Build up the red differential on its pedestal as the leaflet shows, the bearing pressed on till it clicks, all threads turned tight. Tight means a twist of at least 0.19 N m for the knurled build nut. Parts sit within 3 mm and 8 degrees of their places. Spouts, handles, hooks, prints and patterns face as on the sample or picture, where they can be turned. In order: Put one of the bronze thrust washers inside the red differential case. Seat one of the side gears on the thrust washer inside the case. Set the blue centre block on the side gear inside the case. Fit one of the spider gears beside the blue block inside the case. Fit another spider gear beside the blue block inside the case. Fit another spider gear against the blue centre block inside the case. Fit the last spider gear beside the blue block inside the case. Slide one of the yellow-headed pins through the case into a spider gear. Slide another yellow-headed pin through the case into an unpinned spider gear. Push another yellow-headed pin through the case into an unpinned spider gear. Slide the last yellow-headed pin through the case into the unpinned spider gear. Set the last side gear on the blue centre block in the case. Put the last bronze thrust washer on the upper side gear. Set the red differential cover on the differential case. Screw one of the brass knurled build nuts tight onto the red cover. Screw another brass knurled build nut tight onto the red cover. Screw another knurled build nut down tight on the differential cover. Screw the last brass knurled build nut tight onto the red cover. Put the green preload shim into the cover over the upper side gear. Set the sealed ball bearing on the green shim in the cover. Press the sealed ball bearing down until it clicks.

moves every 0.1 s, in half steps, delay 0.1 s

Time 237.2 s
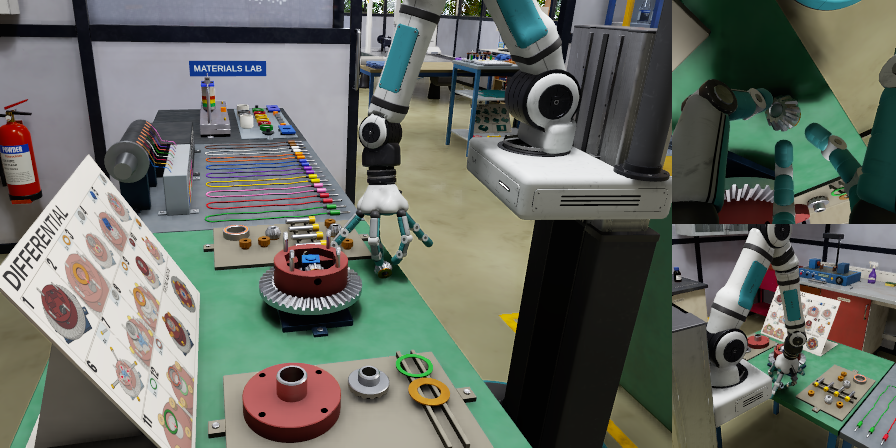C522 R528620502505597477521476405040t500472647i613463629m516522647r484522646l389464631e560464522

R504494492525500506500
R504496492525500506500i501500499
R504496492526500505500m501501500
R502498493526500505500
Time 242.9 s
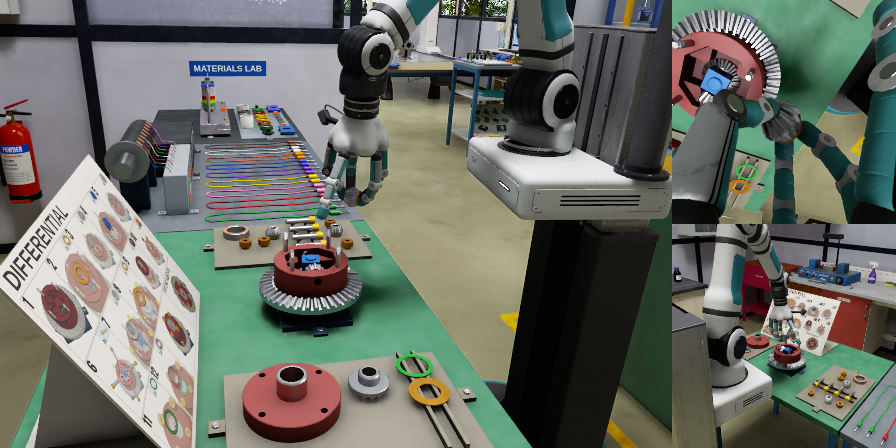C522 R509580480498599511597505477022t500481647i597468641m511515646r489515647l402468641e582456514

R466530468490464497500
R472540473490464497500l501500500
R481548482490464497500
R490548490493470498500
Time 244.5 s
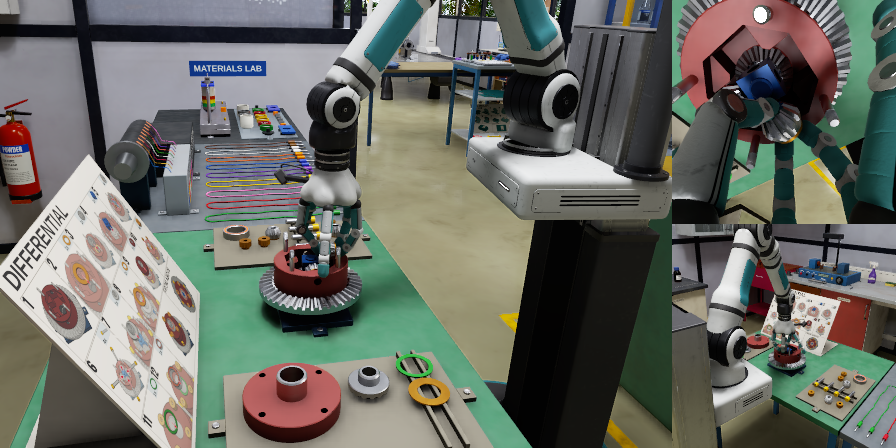C522 R500601471500600500598500522022t500480647i597468641m511515647r489515647l403468641e563466505

Rt500499500m500501500r500501500
hold
Rt500499500m501501500r499501500
Rt500499500
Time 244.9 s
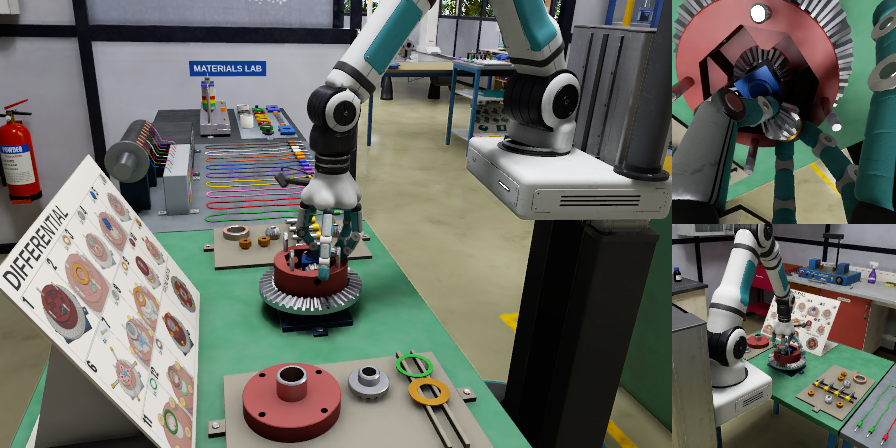C522 R500602471500600500598500522024t500479647i597468641m511516647r489516647l403468641e563466504

Rt500497500m503503500r497503500
Rt500495500m504504500r496504500
Rm504504500
Rt500495500m502502500r499502500
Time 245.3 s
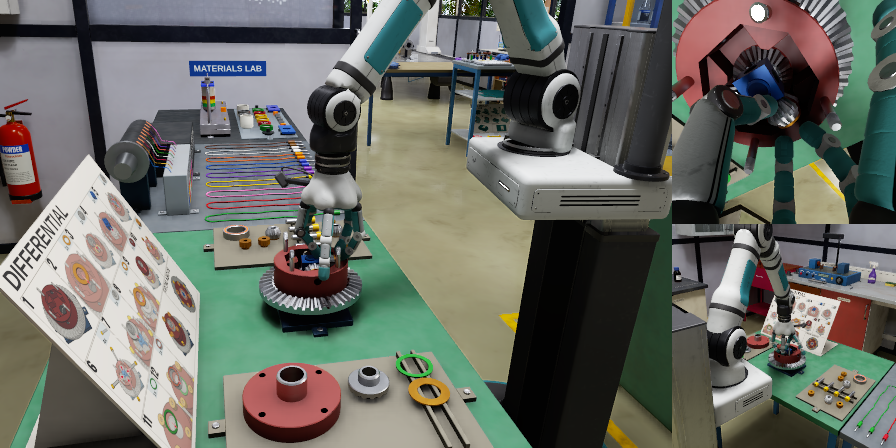C522 R500602471500600500598500522031t500477646i597468641m514519647r486519647l403468641e563466504

hold
Rm499499500r501500500
R501496502
R501492502t500497501r500499500
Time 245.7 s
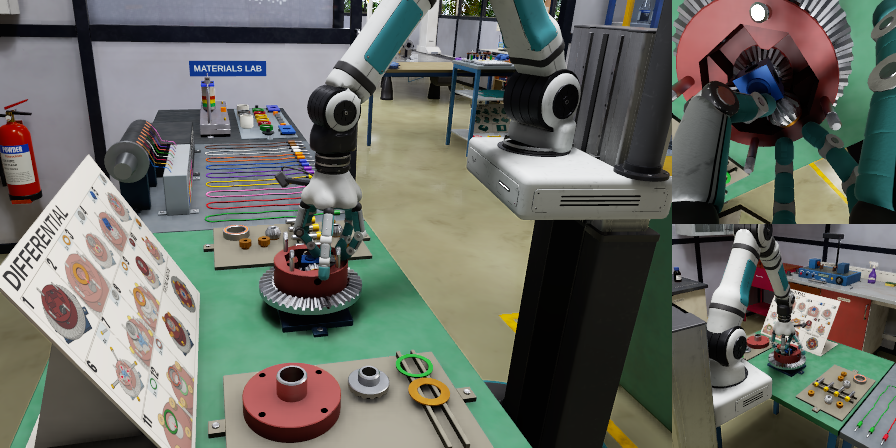C522 R500602471500600500598500522034t500475646i597468641m515520647r486520647l403468641e563466504

R501488502
Rt500498501
Rt500502501i506498496m500501500l494498496
Rt500503500i511497492l490497494
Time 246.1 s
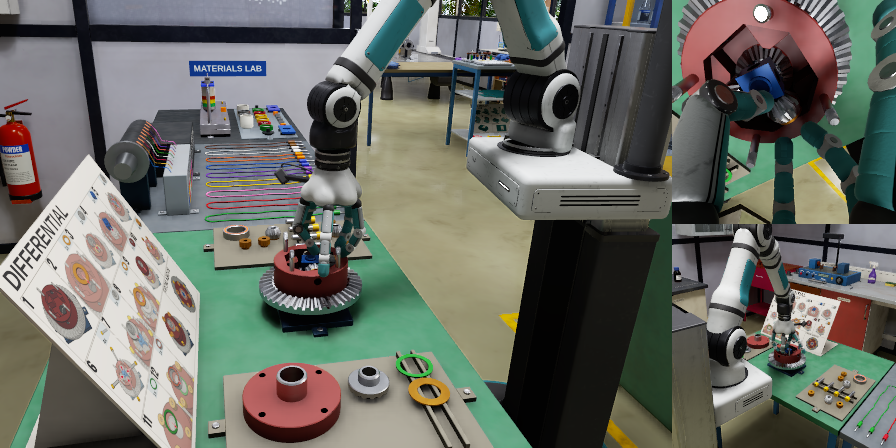C522 R500601471500600500598500522035t500472647i597468641m514519647r486520647l403468641e563466505

Ri512496491l490497493
R502494503i509497492r500501500l491497493
R502476503i506498495
R501456504500502500500t500499500m501501500r499502500l493498494
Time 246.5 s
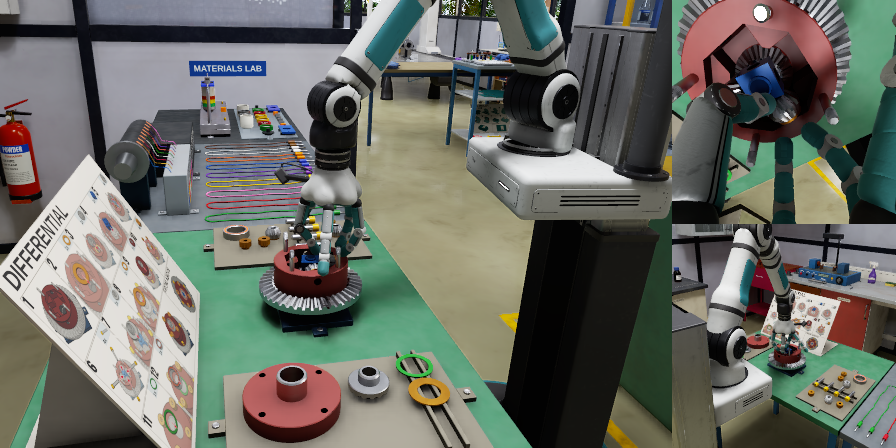C522 R500600471500600500598500522033t500475647i609465632m514520647r486520647l393465634e564466505

R503446510503510500500t500496500i502499498m503503500r497503500l496499496
R504450522504520502500l497499497
R503470548506528505500r498502500
R504492572509532506500i501500499
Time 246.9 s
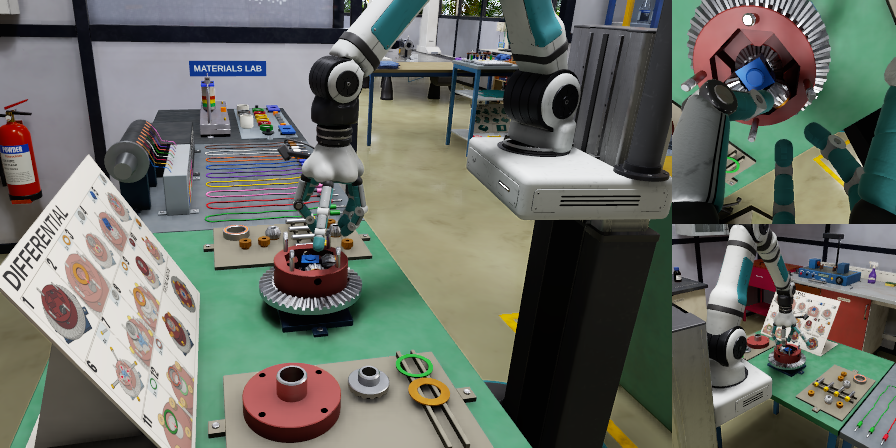C522 R500590474498600502599501512040t500471647i612464630m517522647r483522647l388464630e569462508

R506506585510534507500m500501500l499500499
R507510592509534508500
R508512594509534508500
R508512594509536508500
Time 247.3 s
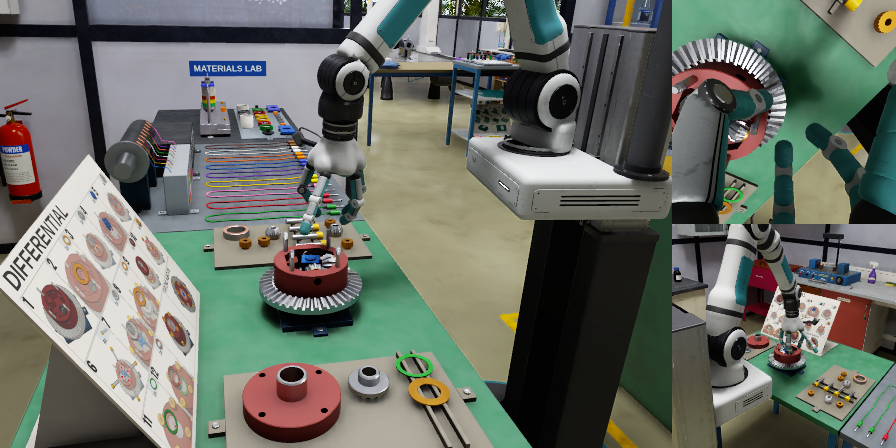C522 R501592492495599509599506487042t500471647i613464629m517523647r483523647l387463629e573459513

R507514592510536510500
R507514592508534511500
R506514591508534511500
R506514591507534512500
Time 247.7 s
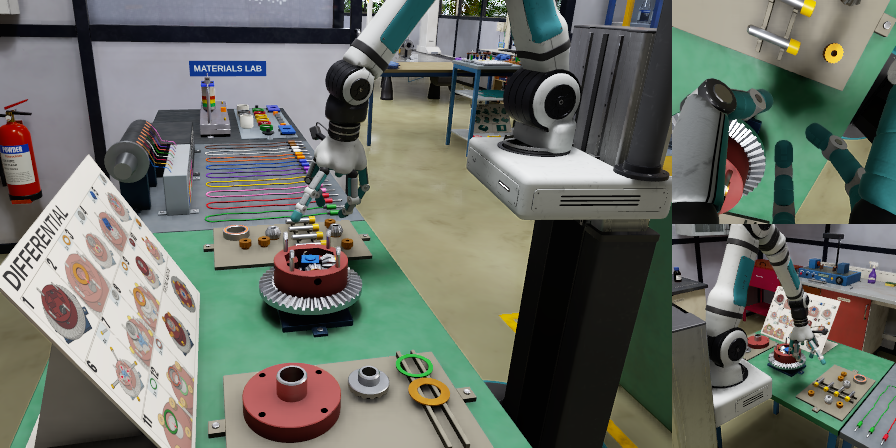C522 R502595512491598517591515462042t500471647i613464629m517524647r483523647l387463629e574458518

R508518587507534512500
R507520582507534512500
R506524578508532514500
R506528575506532515500
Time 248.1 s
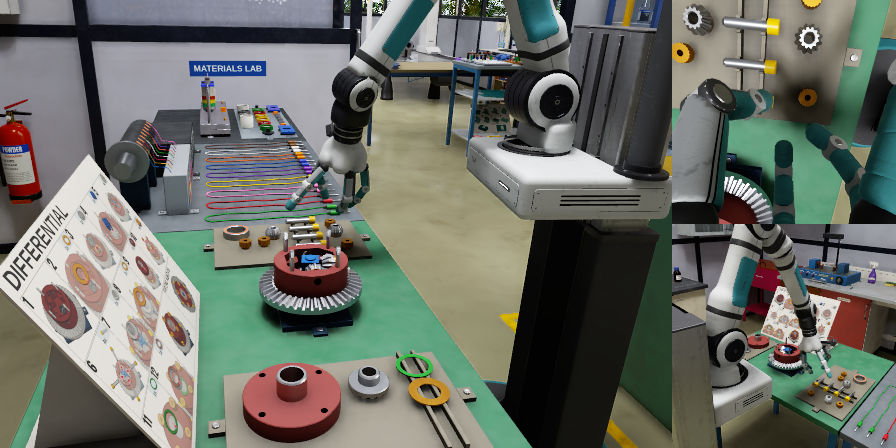C522 R503599530488596524577524441042t500471647i613464629m517524647r483523647l387463629e573458523

R504532569506532515500
R505538564506534515500
R506546551505534516500
R503552538505530516500
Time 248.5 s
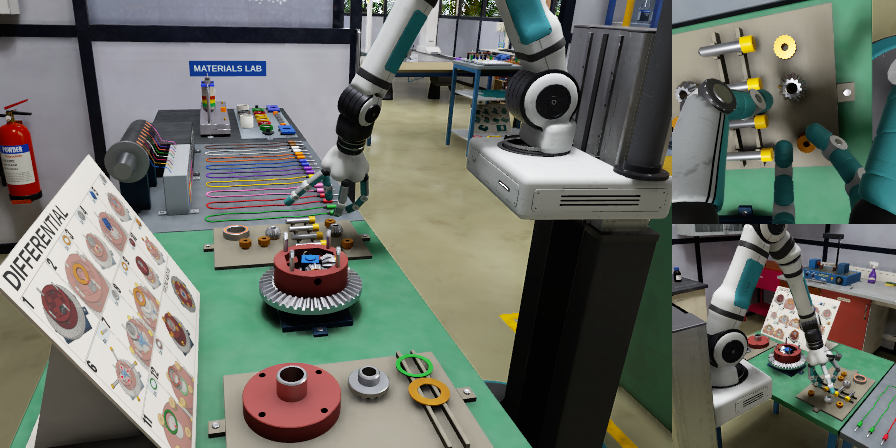C522 R503607544484594531558534426042t500471647i613464629m517524647r483523647l387463629e567461526

R502548523502524513500
R503540510503518510500
R501522502502510506500
hold
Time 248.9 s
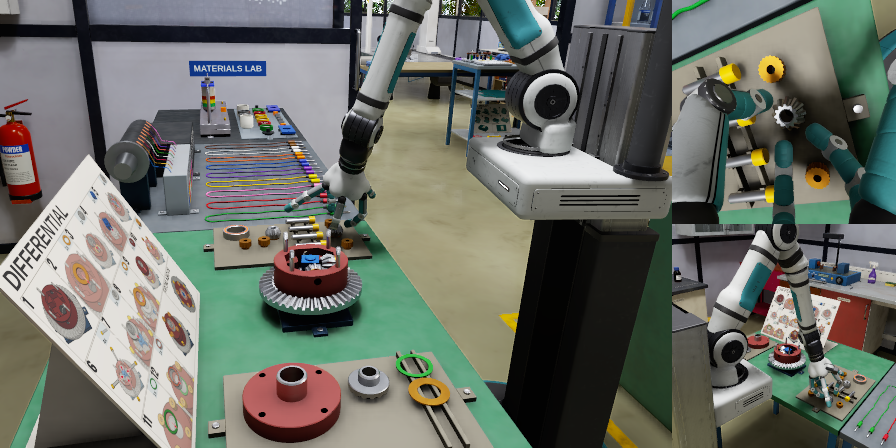C522 R504617549482592536542540419042t500471647i613464629m517524647r483523647l387463629e558466527

hold
hold
R502512503
R502524503
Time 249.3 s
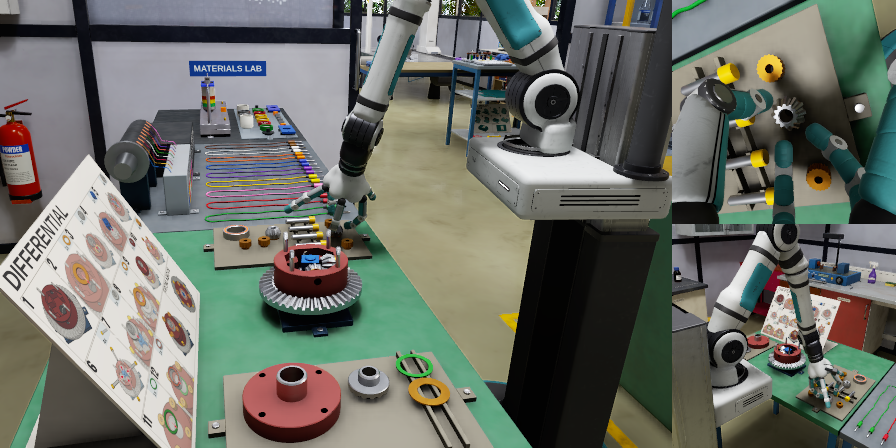C522 R504617548481591536542541419042t500471647i613464629m517524647r483523647l387463629e557467526

R502530503
R501526502
R501514502
Rt500502500m499498500r501498500
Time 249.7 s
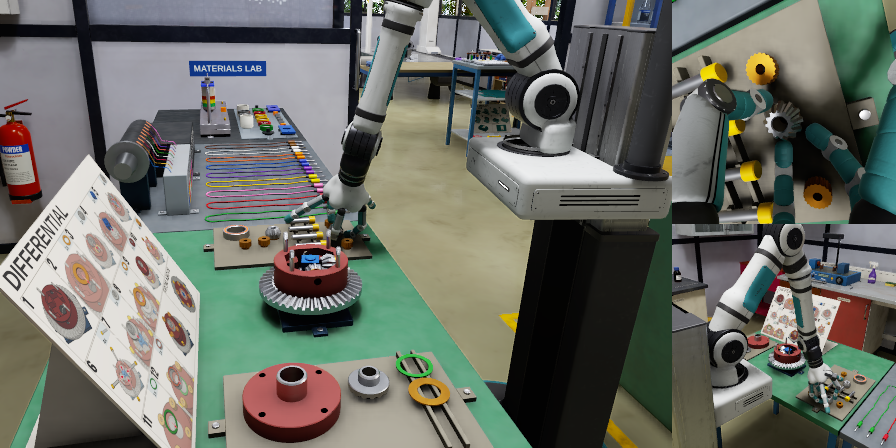C522 R504623549482591536542541419041t500471647i613464629m517523646r483523646l387463629e551470527

Rt500505500m497497500r503497500
Rt500505500m497496500
R501500502t500505500m497496500r503496500
Rt500505500m497496500r503496500
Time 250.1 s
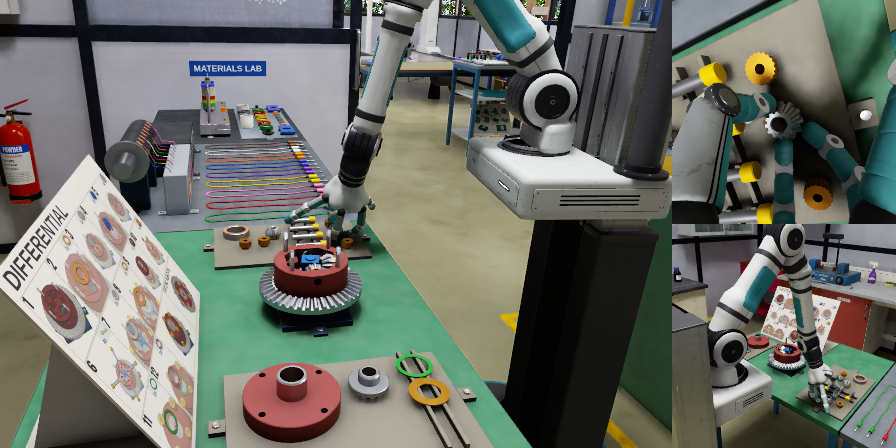C522 R504623549481591536542541419033t500476647i613464629m514520647r485520647l387463629e551471527

Rt500501500m499500500r500499500
Rt500505497i499500501m497497498r502497498l502500502
Rt500510494i495501504m495493495r505493495l505502505
Rt500514493i494502505m493490494r507491494l506502505
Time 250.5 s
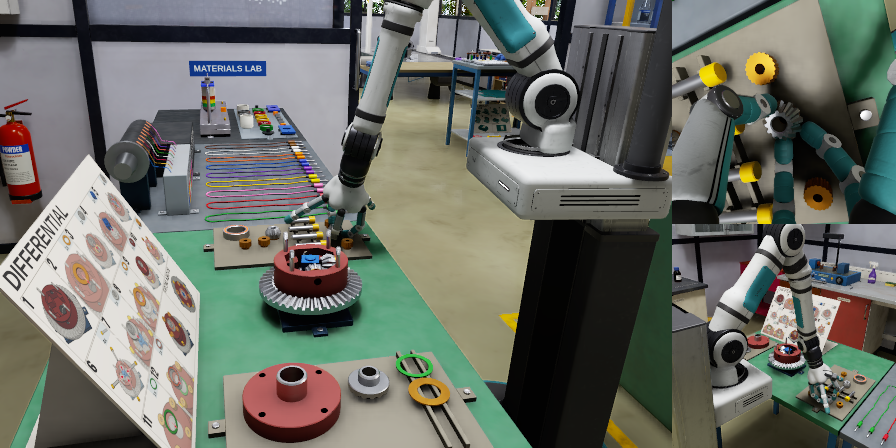C522 R504623549481591536542541419031t500477647i612464629m513519647r486519647l388463630e551471527

R503492500i494502505m494491495l506502505
R503482500i494502505r507491495l506502505
R501468502498500501500t500512494i494502505l506502505
R501458502494502499500i494502504l506502505
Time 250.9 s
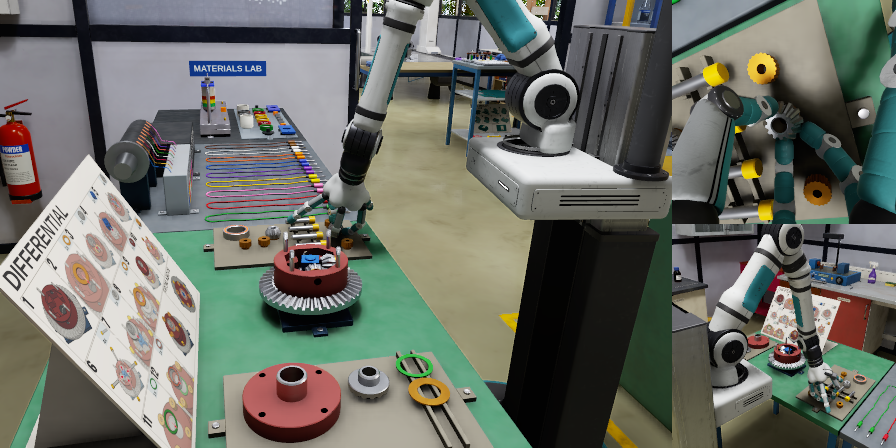C522 R504621549481591536542541419029t500478646i605466636m513518646r487519646l395466636e552470527

R508458494488502497500i494502504l506502504
R512466483481504494500i494502504
R516476475475504494500i493502504
R519484466472506493500i493502504l503501502
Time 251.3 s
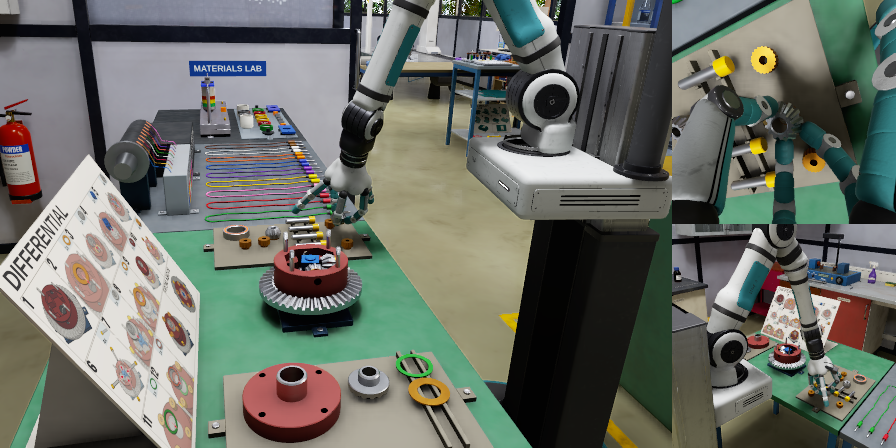C522 R505613546485595527541531414029t500478646i598468640m513518646r487519646l402468641e561464528

R523490458472506493500i493502504l504501502
R525494454472506493500
R528496451471504492500
R529496448470506490500i498501501l503501502
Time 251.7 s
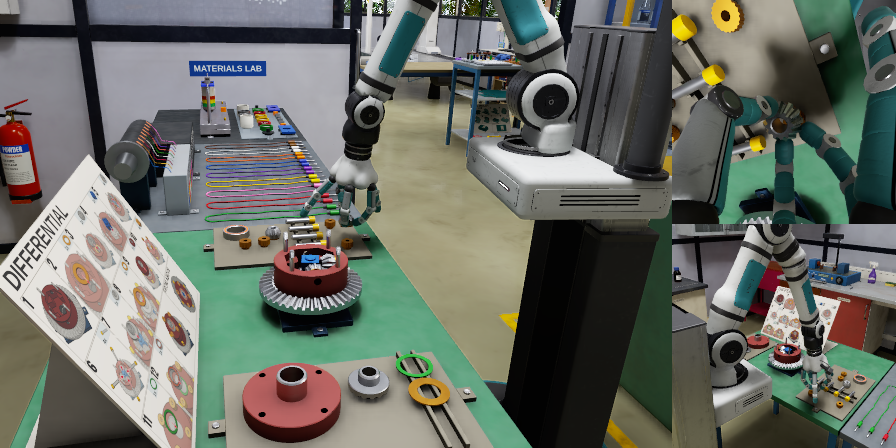C522 R510612536490599508538511408029t500478646i591470645m513518646r487519646l406469643e566461529

R531498442467506490500
R535498436465506486500
R536498435463506488500
R536500435463508488500m493491495r506490495l500500499
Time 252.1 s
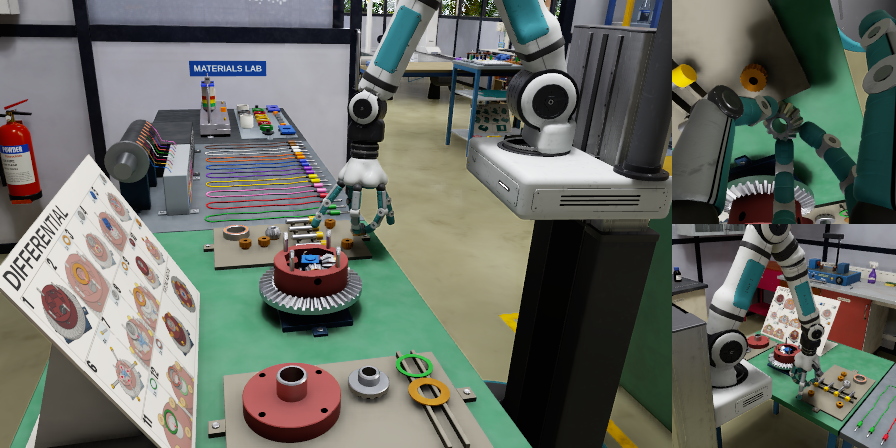C522 R517612523498599485534486407029t500478646i589471645m513518646r487519646l408470645e567461529

R536502438464508485500
R534504442464506485500
R531508444465506486500l502501501
R528516451465506486500
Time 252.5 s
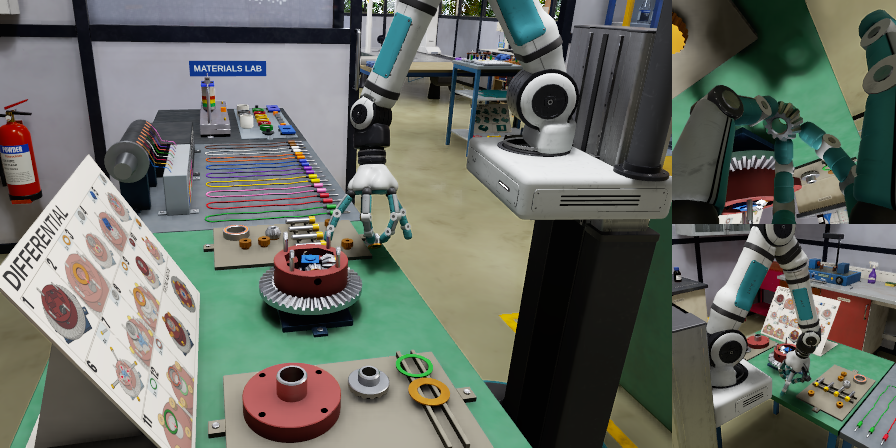C522 R524612509506592460527460412029t500478646i589471645m513518646r486519646l408470644e564462530

R522530466465506484500
R514542479469506486500
R508540491477504490500
R504530499485502494500
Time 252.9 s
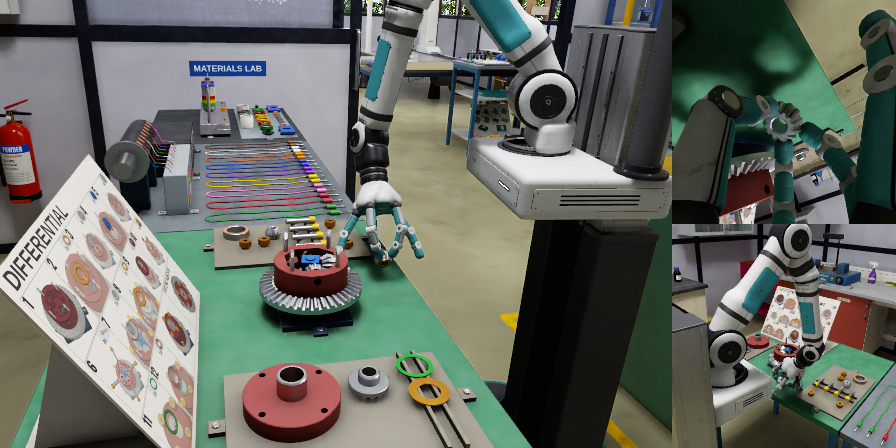C522 R527619501512579441518439423029t500478646i589471645m513518646r486519646l411471645e551471534

R504522502
R504516502t500508496m496494496r505493496
R503508500t500502499m499498499r502498499
Rt500499500m500501500r500501500
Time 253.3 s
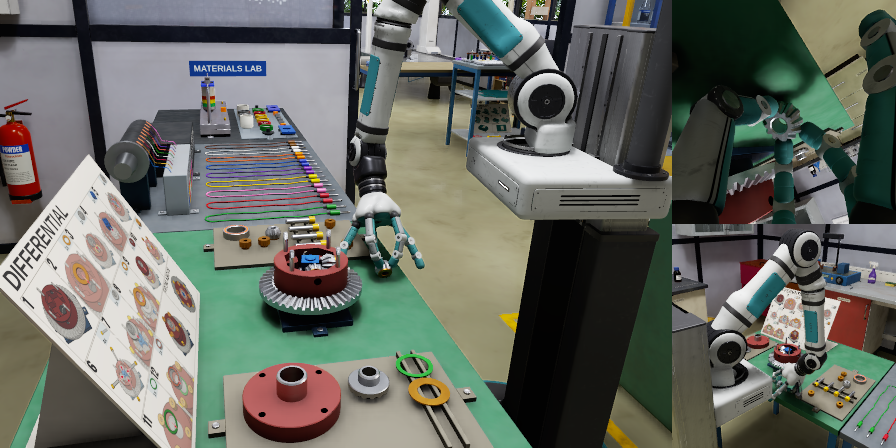C522 R527624501513576437516436425029t500478646i589471645m513518646r486519646l410472645e544477537

Rm500501500r499501500
Rm500501500
Rt500500499m501501500r499501500
Rt500497500m502503500r498503500
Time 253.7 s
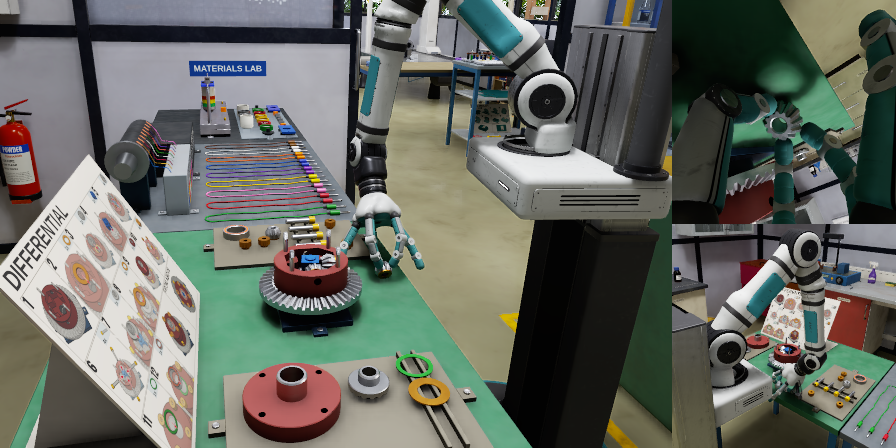C522 R527624501513577437517436425032t500476646i589471645m513520646r485520646l410472645e544477537

Rt500493500i509497495m504505500r497504500l493496496
Rt500494500i513496492l482492489
Ri516495490
Rt500496501i513496491l487496490
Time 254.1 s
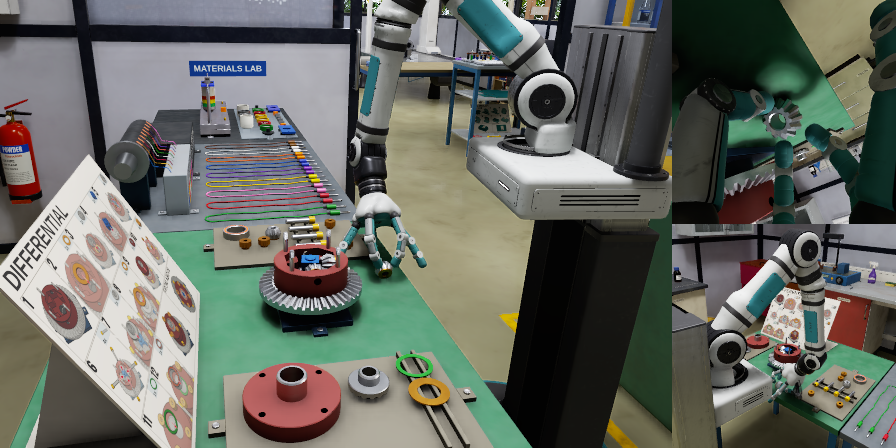C522 R527624501513577437516436425041t500472645i598468640m517524646r483524646l399467639e544477537

R502498503t500496502i510497492
Rt500495502i507497494r500501500
R502498506t500495502i505498496l495499496
R500500507t500495502
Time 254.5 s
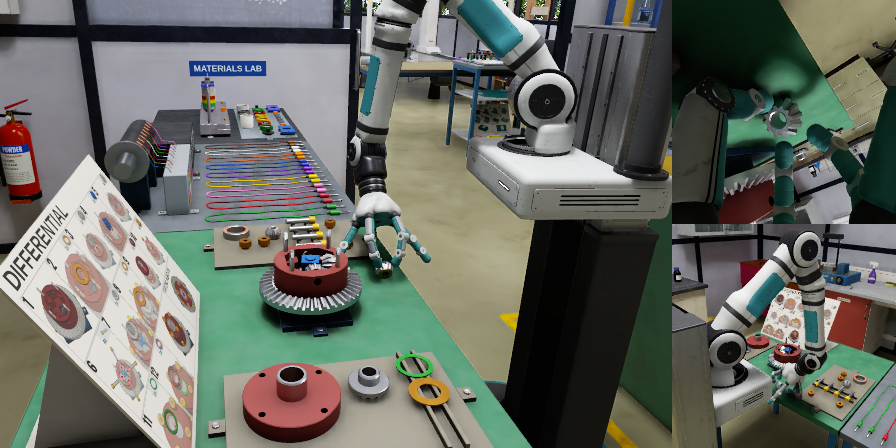C522 R527623501513577437516436425043t500471646i611464631m517525646r482524647l394466635e544477537

R498498511t500494502i501500499l497499497
R498498511502500499500l496499496
R500496510508500501500t500494502l497499497
R500494507518500504500i503499497
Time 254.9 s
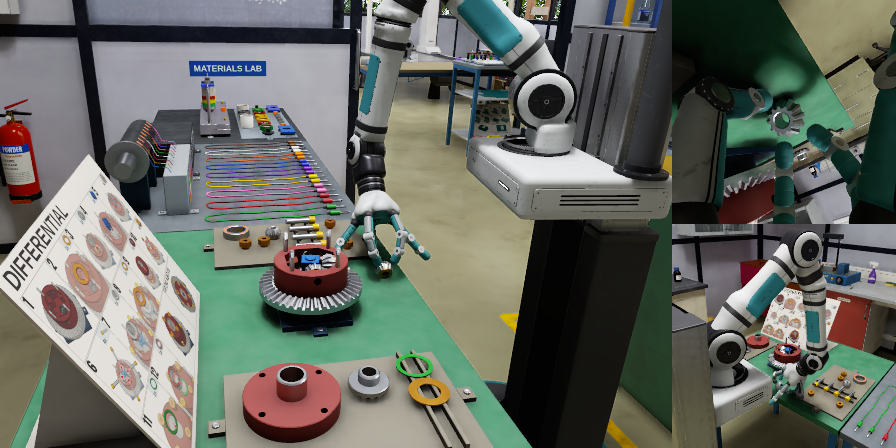C522 R527623503514577438516436424044t500470646i611464631m517525646r482525647l390465631e545477538

R502490499528500507500t500495502
R502486493537500510500t500501500i503499497m499499500r501498500
R506482488544500509500t500505498i501500499m499498499r501498499
R505482486544500509500t500510496i498501502m497495498r503495498l504501504
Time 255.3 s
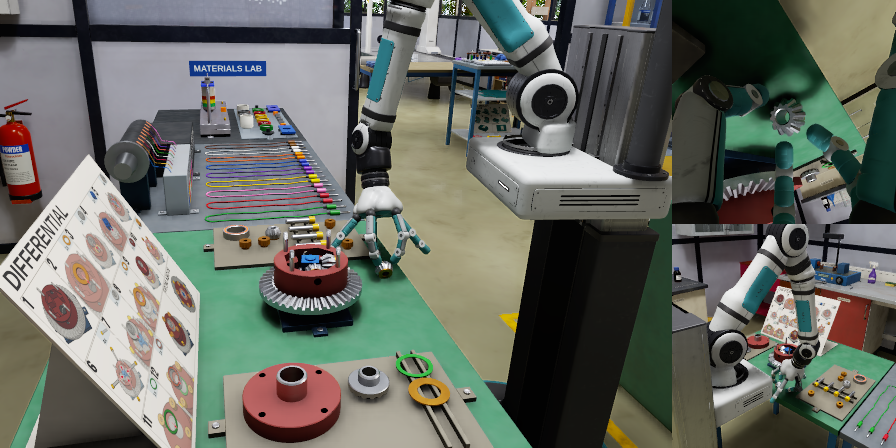C522 R527622504509590457519456412046t500467647i612464630m517524646r483524647l388464630e552470531

R503486488539500508500t500504499i502499498m499498500r501498500l499499499
R503490490530500507500t500502500i502499498m499499500r501499500l500499500
R504494492526500505500t500505498i499500500m497496498r503496498l501500501
R505496494526500505500t500498501i501500499m501501501r499501501l499500499
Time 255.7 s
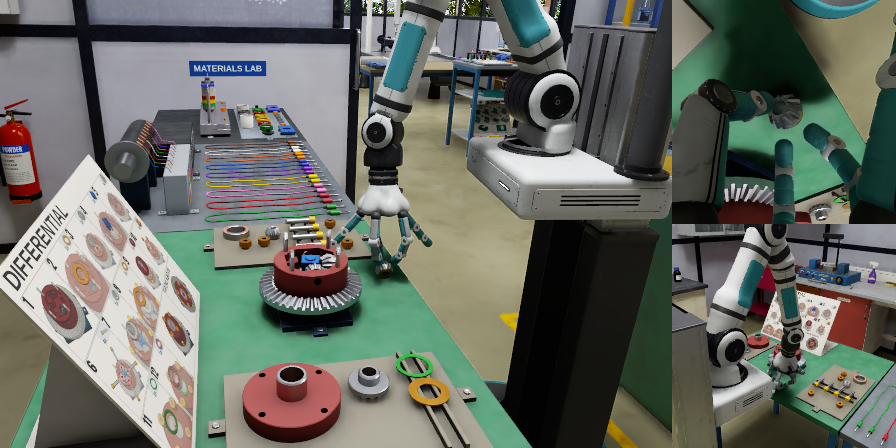C522 R527619502504598482521482404037t500473646i612464630m516522646r484522646l388463630e562464520

R504496492525500506500t500502499i501500499m499498499r502498499l500501500
R502496493525502506500t500497502i504499496m502502502r498502502l498500498
R502498493526502505500t500503499i502499498m499498499r502498499l499500499
R502498493526500505500t500507498i499500501m496495498r504495498l502500501
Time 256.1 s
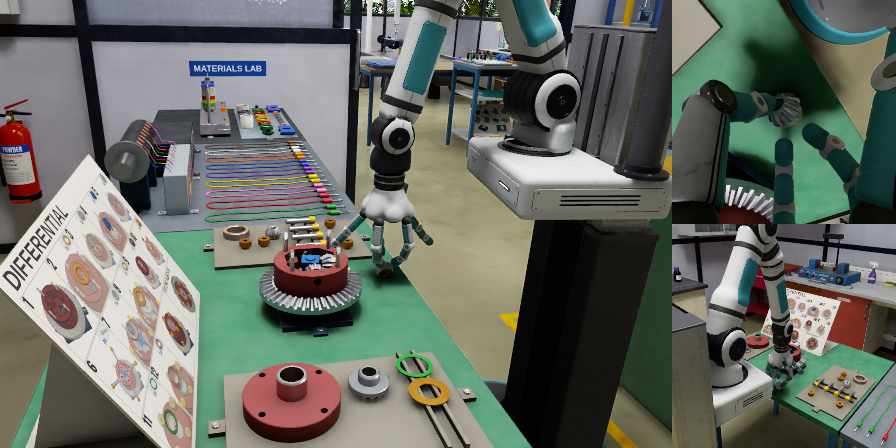C522 R528619500500600501521501402036t500474646i609465632m515521646r485521646l390465632e566463514

R504500492526500505500t500499501i504499496m501501501r499501501l496498496
R504500495525500506500t500496502i504499496l496499496
R502500493530500507500l493498494
R503500490533502508500i503499498l496499496
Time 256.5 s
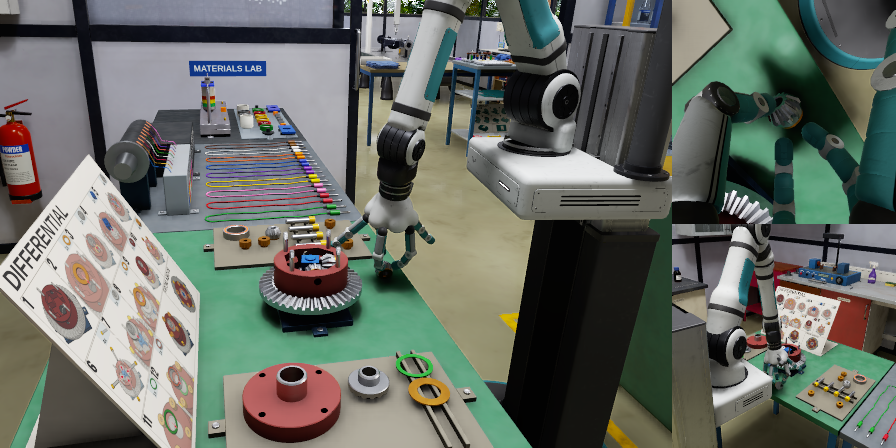C522 R528619499496598520521521404036t500474646i610465632m515521646r485521646l390464632e566464507

R503500490526502508500
R502500499512500503500i503499497
hold
hold
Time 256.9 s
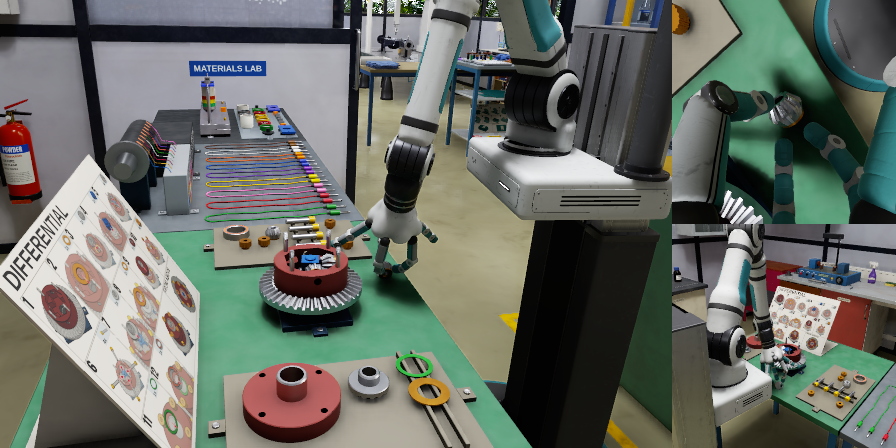C522 R528619498492593535520536409038t500473647i612464630m516522647r484521647l389464631e565467499

R504510505498504501500
R504522505498506501500
R503528508
R502526509
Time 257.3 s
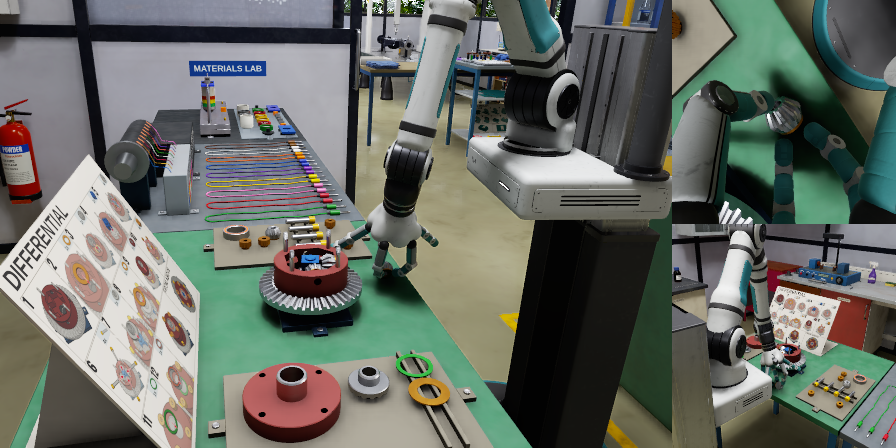C522 R528622498493593535517536408038t500473647i613464629m516522647r484521647l389464631e563468498

R502514509
hold
hold
Rt500502500m499499500r502498500l498499498
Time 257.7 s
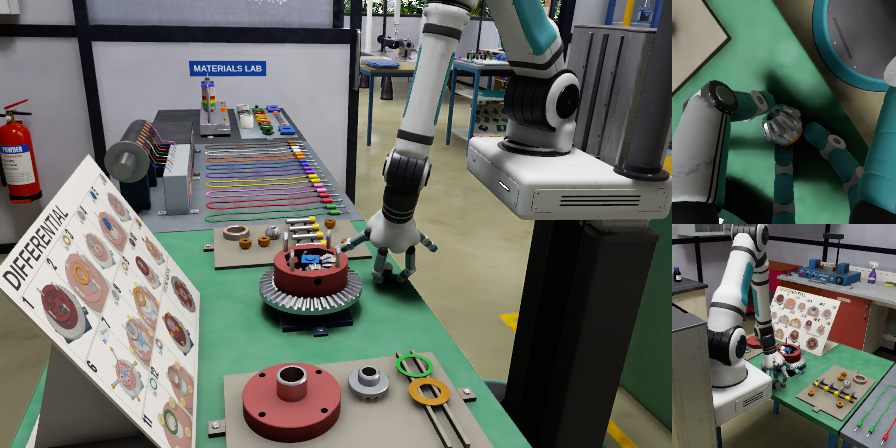C522 R528625499493594535517535408038t500473647i613464629m516522647r484521647l389464631e560470497

R501500502t500505500m497496500r503496500
Rt500505500r503495500
Rt500505500m497496500r503495500
Rt500505500m497496500r504495500
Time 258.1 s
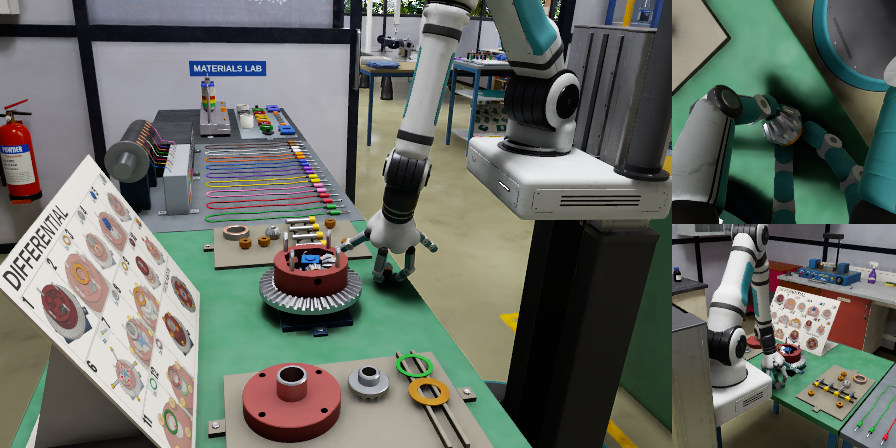C522 R528625499493594535517535408029t500477647i613464629m514519647r487518647l389464631e560471497

Rt500505500m497496500r504495500
Rt500501500m496496500r501499499
Rm498497500
Rt500505497i499500501m498497498r503495497l499500499
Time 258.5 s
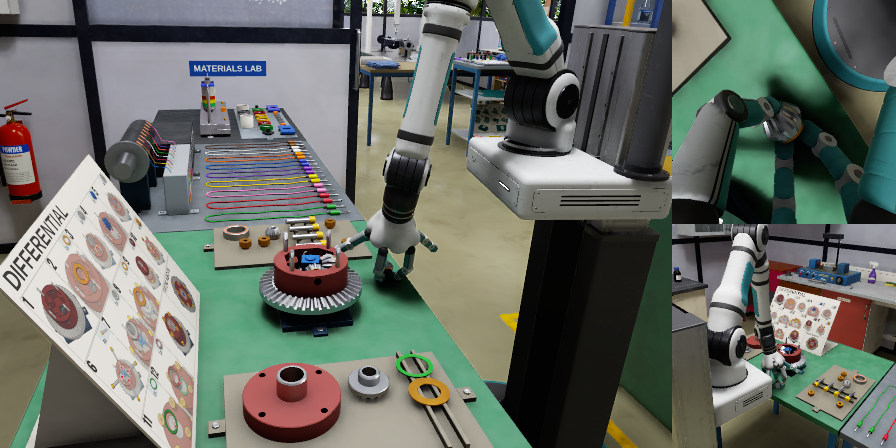C522 R528625499493594535517535408023t500479648i613464629m511516648r489516648l389464631e560470497

Rt500507497i495502505r504494498l502501502
Ri494502505l504501503
Rt500505498r502496498l504501503
R503496500i497501502
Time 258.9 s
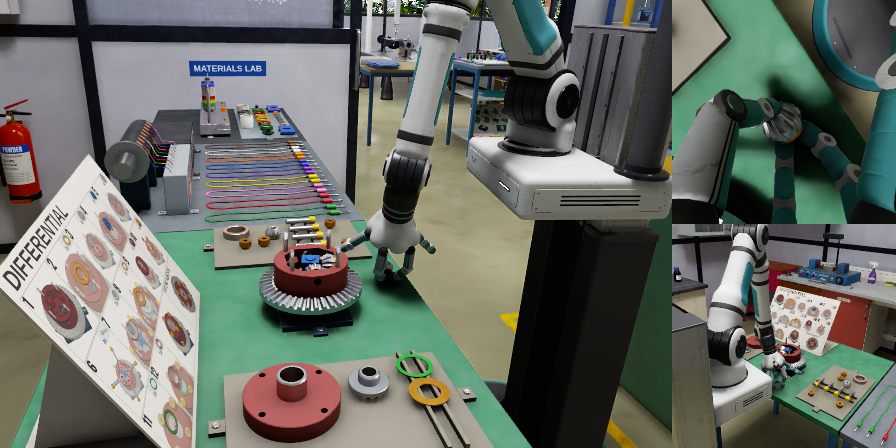C522 R528625499493594535517535408021t500481647i608465634m511515647r490515647l392465634e560471497

R501490502i495501503l504501503
R501480502500502500500i495501503m499497498r501495498l505502503
R501460502498506501500
R501442502495514504500
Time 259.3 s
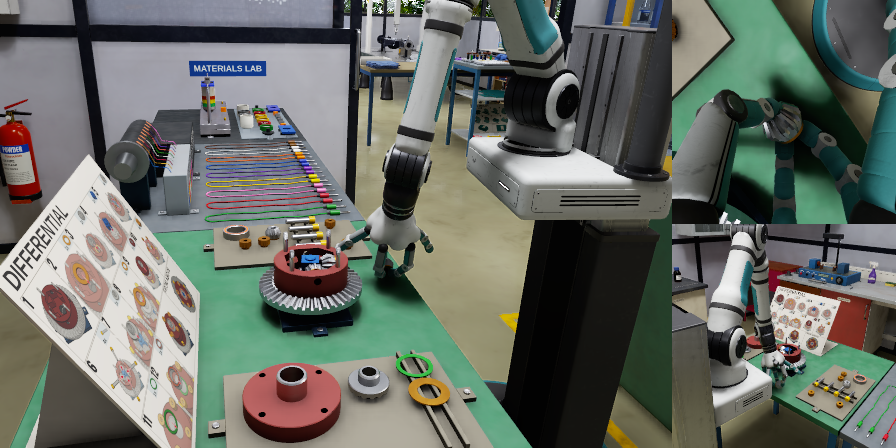C522 R528623499493594535516535408022t500481647i602466637m511515647r489515647l397467637e562469498

R502426503493524508500
R501418504490532510500i499501501m499496499l501500501
R498416501490536510500t500505498i498501502r502494498
R494420499489536508500m499496498l502501502
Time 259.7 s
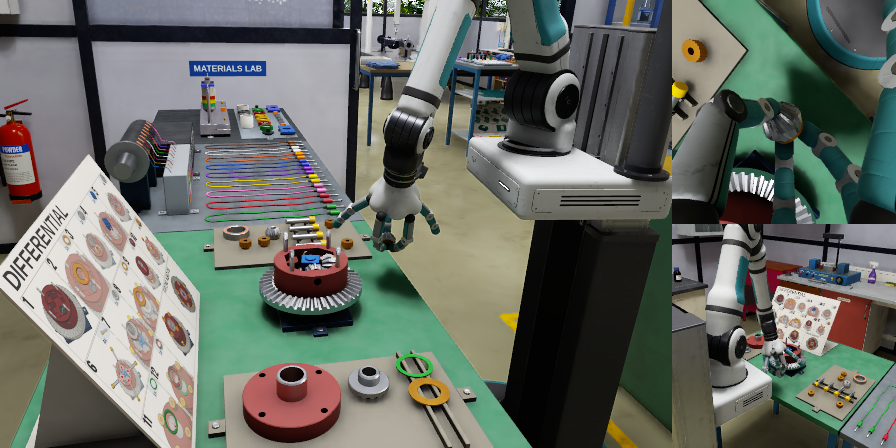C522 R528607499494595530497530405022t500481647i601467638m511515647r489515647l399467638e574461507

R487432492489536508500i497501502l503501502
R478444487489536508500
R466454478490536507500
R460462473490536507500
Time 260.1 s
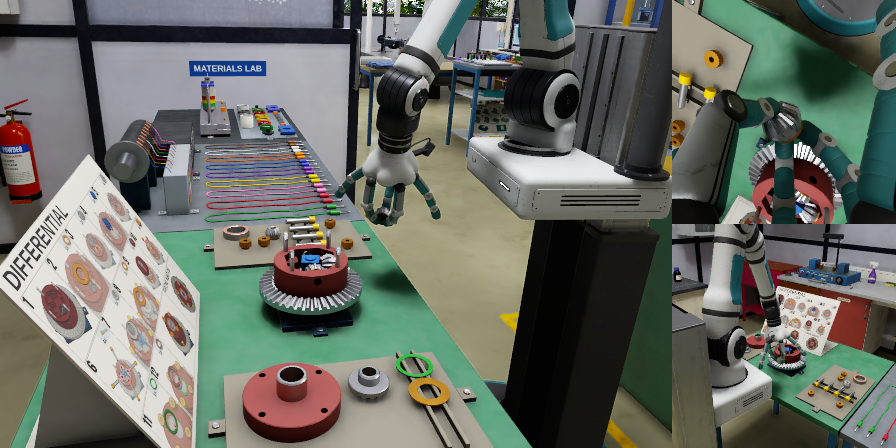C522 R525594497495597524470521407022t500480647i598468640m511515646r490515648l401468640e584455515

R453470470489538506500
R449478468489538506500
R444484462489536506500
R442488459491536504500
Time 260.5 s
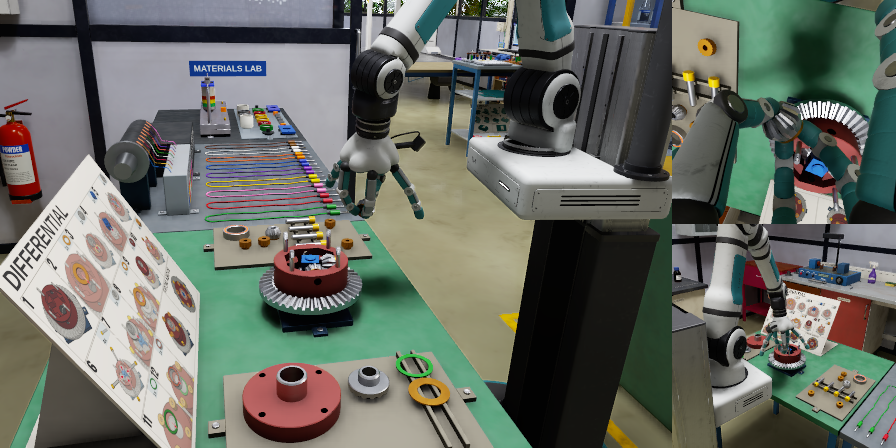C522 R516588490497598518447514416022t500480647i598468640m511515646r490515648l402468640e582456514

R436492458491536504500
R435494456491536504500
R435498456488538504500
R439500458488538504500
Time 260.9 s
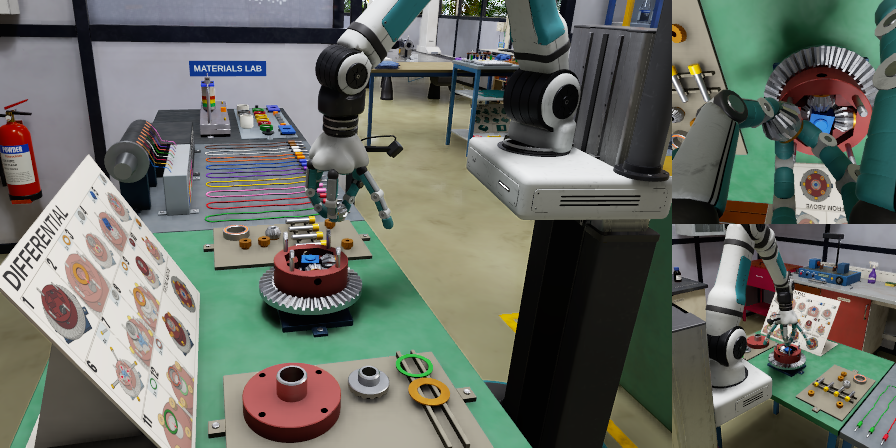C522 R500587479498599512424506435022t500480647i598468640m511515646r490515648l402468640e573460510

R441504462490536503500
R445510464491536502500
R453518468491538502500t500506497i499500501m500496499r501494497l501500501
R461526474491536502500
